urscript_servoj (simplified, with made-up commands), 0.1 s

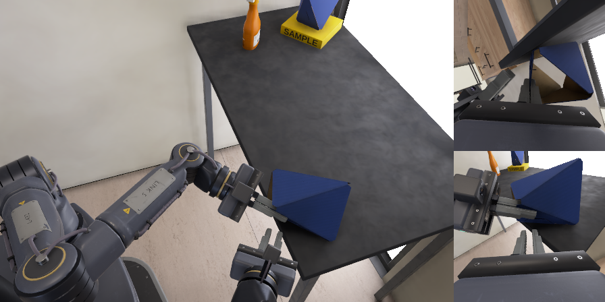R joints -1 10 -18 129 95 38 35, 470 -173 803, 70 58 -42, 63 -77 0, 12. L joints -83 89 -89 111 -32 -79 -124, 502 -153 836, 55 -79 -26, 80 42 43, 1. Torso joints 278. Base. Camera 223 -389 1483, 33 53 -78, 85 -52 0
right: servoj([-0.0198, 0.1759, -0.3135, 2.2574, 1.6649, 0.6627, 0.6135])
right: rq_move(228)
left: servoj([-1.4465, 1.5521, -1.5605, 1.9337, -0.5647, -1.3774, -2.1669])
left: rq_move(254)
set_torso([0.278])
set_base([0.000, 0.000, 0.0000])

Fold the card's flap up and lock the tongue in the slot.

right: servoj([0.0080, 0.0863, -0.3419, 2.2818, 1.5283, 0.6837, 0.7115])
right: rq_move(152)
left: servoj([-1.3950, 1.5464, -1.5629, 1.8482, -0.5746, -1.3498, -2.1471])
set_base([0.000, 0.000, 0.0003])
